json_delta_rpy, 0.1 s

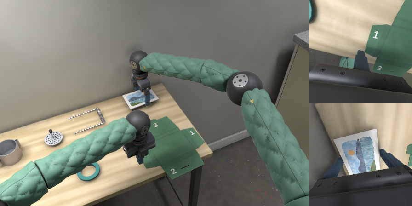R 1054 -257 27, -1 -1 -100, -100 8 1, 110. L 710 -63 53, 0 2 -100, -5 -100 -2, 0. Base. Camera 84 209 1005, 63 -35 -69, -50 -86 -3

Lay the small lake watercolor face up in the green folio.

{"right": {"rotation": {"roll": -0.1, "pitch": -0.1, "yaw": 0.0}}}
